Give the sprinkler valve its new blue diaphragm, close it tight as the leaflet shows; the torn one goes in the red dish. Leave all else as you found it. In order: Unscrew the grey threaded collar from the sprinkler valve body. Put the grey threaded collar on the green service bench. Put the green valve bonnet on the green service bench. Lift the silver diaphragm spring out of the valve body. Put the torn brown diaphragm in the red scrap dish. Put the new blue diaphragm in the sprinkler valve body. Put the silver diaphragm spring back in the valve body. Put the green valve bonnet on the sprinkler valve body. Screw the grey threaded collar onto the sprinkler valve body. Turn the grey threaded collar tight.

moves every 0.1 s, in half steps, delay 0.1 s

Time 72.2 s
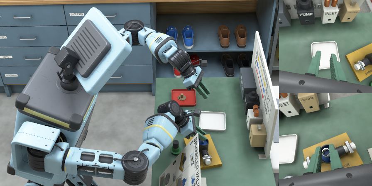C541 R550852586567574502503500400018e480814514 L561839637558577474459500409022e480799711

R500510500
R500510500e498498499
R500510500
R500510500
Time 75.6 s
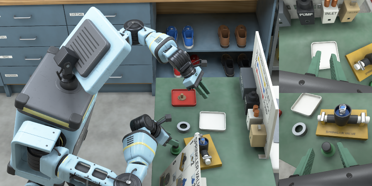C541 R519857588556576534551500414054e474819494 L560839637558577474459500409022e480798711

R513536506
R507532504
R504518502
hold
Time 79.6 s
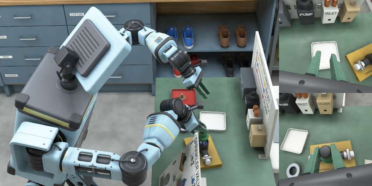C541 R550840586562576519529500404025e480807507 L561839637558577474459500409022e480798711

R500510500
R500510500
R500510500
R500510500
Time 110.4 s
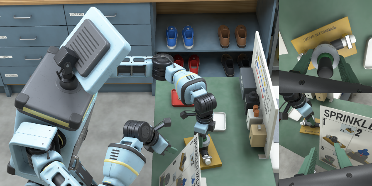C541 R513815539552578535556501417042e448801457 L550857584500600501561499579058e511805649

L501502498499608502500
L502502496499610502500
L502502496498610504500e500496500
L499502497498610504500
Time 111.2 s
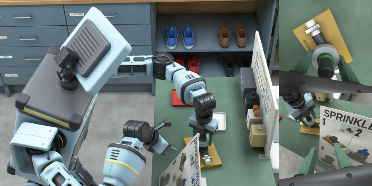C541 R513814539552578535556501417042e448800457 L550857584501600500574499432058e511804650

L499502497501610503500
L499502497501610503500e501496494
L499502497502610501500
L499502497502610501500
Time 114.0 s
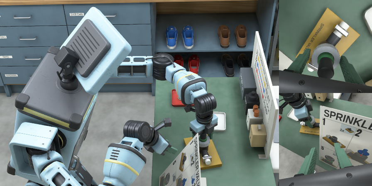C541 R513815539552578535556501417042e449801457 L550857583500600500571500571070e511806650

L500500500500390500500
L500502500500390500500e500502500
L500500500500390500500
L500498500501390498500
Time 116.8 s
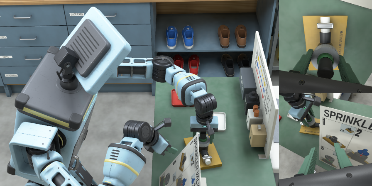C541 R513815539552578535556501417042e448801457 L550857583500600500403500525058e511808649

L500500500498610499500
L502500501499610502500
L502500501499608502500e500494500
L503500499497608501500
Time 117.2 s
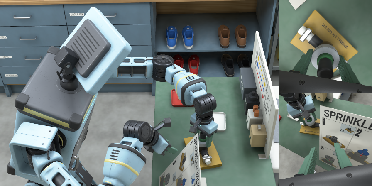C541 R513814539552578535556501417042e449801457 L550857583500600500453500588058e511807649

L503500499499610502500
L503500499499610502500
L503500499497610501500e500492500
L503500499498610499500
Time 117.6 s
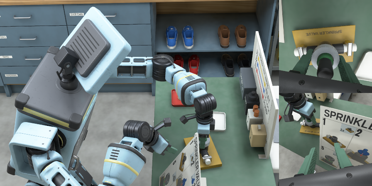C541 R513814539552578535556501417042e448801457 L550857584500600501533499594058e511806649

L502500496497610501500
L502500496497610501500
L502500496497610501500e502494501
L502500496496610503500
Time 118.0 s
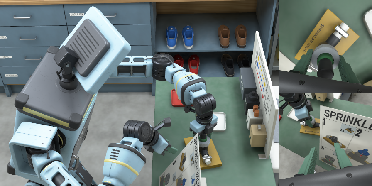C541 R513815539552578535556501417042e448801457 L550857584501600501592499539058e511805650

L502500496498610504500
L500500496498610504500
L500500496498610504500e501496498
L500500496500610504500
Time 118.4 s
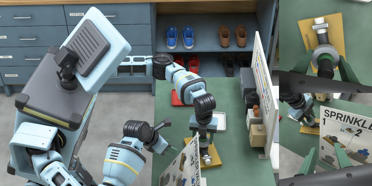C541 R513814539552578535556501417042e449801457 L550858584501600500591499458058e511805650

L499500497500610504500
L499500497501610503500
L499500497501610503500e501494494
L499500497501610503500
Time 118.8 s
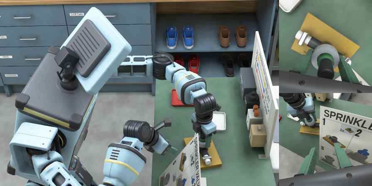C541 R513814539552578535556501417042e449801457 L550858584501600499530499405058e511804650

L499500497502610501500
L499500497502610501500
L498500499502606501500e500492496
L498500499500584500500
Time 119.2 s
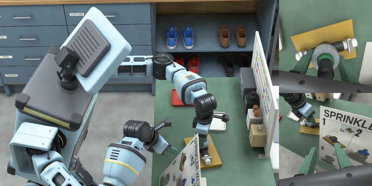C541 R513814539552578535556501417042e449801457 L550858583500600500451500413058e511804650

L498500499500558500512
L498500499500530500500
hold
hold
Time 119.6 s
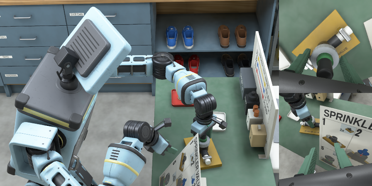C541 R513815539552578535556501417042e448801457 L550858583500600500429500429070e511804650

L502500501500492500500
L500500500502454501500
L500500500502412501500
L500500500501394498500e500498500
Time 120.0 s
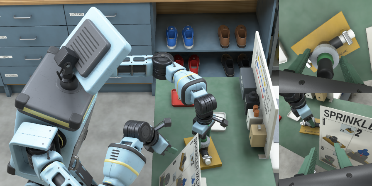C541 R513815539552578535556501417042e448801457 L550858583500600500457500410070e511805649

L500500500501392498500
L500498500500390500500
L500502500500390500500e500500500
L500500500501390498500
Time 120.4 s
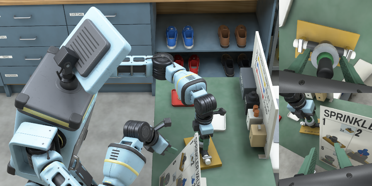C541 R513815539552578535556501417042e448801457 L550858583500600500537500407070e511804649

L500498500500390500500
L500500500500390500500
L502502501502390501500e500498500
L500502500502390501500
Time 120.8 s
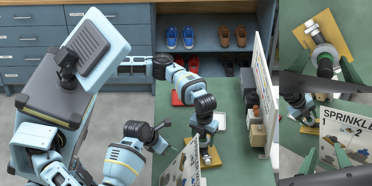C541 R513815539552578535556501417042e448801457 L550858583500600500594500465070e511805649

L500500500501390498500
L498498499501392498500
L499500502500392500500e500500500
L500500500500390500500
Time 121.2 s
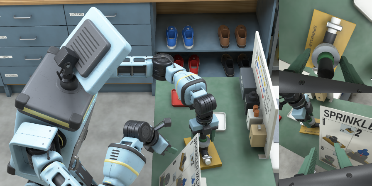C541 R513814539552578535556501417042e448801457 L550858583500600500589500546070e511805649

L502500501500390500500
L500502500500392500500e500502500
L500500500500390500500
L500498500500390500500
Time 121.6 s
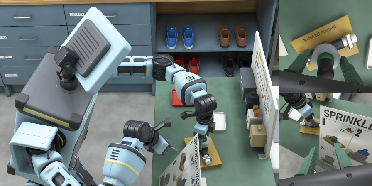C541 R513814539552578535556501417042e448801457 L550858583500600500526500597070e511806649

L498500499502390501500
L500500500501392498500e501500498
L500502500501392498500
L500500500500390500500
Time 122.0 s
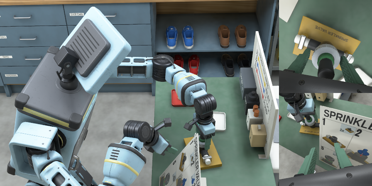C541 R513814539552578535556501417042e448801457 L550858583501600500447500585070e511807649

L500500500500390500500e500502500
L500500500500390500500
L500500500500394500500
L500500500500416500500
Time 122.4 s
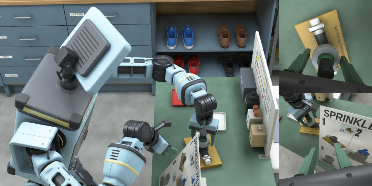C541 R513815539552578535556501417042e448801457 L550858583500600500402500518070e511808649

L500500500501444498500e502496501
L500500500500470500500
L500500500500490500500
hold
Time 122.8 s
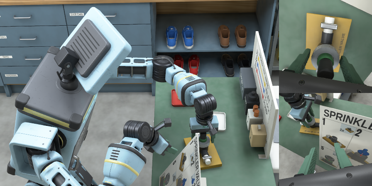C541 R513814539552578535556501417042e449801457 L550858583500600500400500491070e511808649

L500500500500500500460
L500500500500500500460
L500500500500500500460
L500500500500502500490
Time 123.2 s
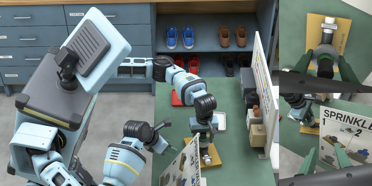C541 R513814539552578535556501417042e449801457 L550858583500600500400500491058e511808649

L500500500500502500490
L500500500500500500490
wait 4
L500500500500546500500
L500500500500592500500
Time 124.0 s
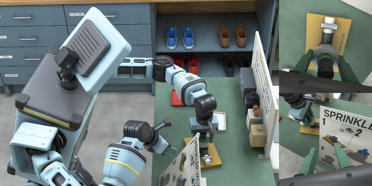C541 R513815539552578535556501417042e449801457 L550858583500600500400500496058e511808649

L500500500500608500500
L500500500500608500500e500492500
L502500501499610502500
L502500501499610502500
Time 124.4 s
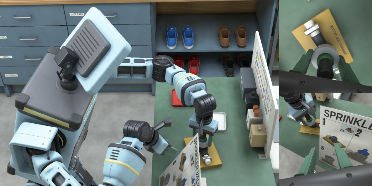C541 R513814539552578535556501417042e448801457 L550858583500600500428500570058e511807649

L502500501499610502500
L503500499500610500500e500492500
L503500499500608500500
L503500499500610500500
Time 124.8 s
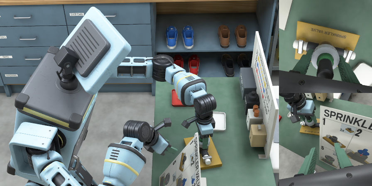C541 R513814539552578535556501417042e448801457 L550858584500600500503500600058e511806649

L503500499499610502500
L502500496499610502500e501492498
L502500496497610501500
L502500496497610501500
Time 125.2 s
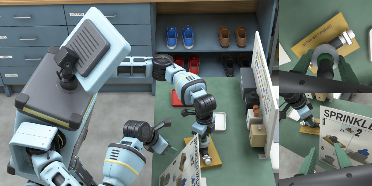C541 R513815539552578535556501417042e448801457 L550858584500600501576499565058e511805650

L502500496497610501500
L502500496498610504500e500494500
L500500496498610504500
L500500496498610504500
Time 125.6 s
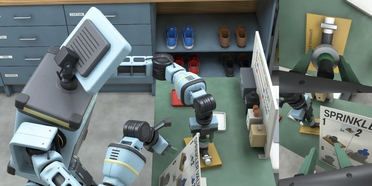C541 R513814539552578535556501417042e449801457 L550858584501600501599499488058e511805650

L500500496498610504500
L500500496500604504500e498494495
L499500497501580503500
L499500497501556503500
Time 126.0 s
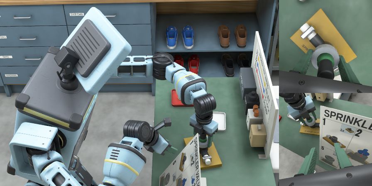C541 R513814539552578535556501417042e448801457 L550858584501600499562499421058e511804650

L497500496501544503500
L497500496502542501500
L497500496502542501500
L499500497502542501500
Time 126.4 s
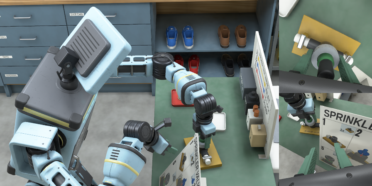C541 R513815539552578535556501417042e448801457 L551858584501600499531499405058e511805650

L499500497502542501500
L499500497502540501500
L499500497502542501500
L498500499502542501500e502492496
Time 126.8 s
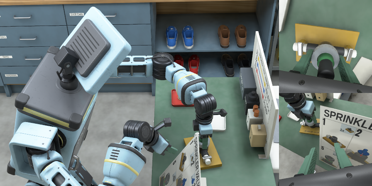C541 R513814539552578535556501417042e448801457 L551858584501600499501499400058e511805650

L498500499502542501500
L498500499502542501500
L498500499502542501500
L498500499502542501500
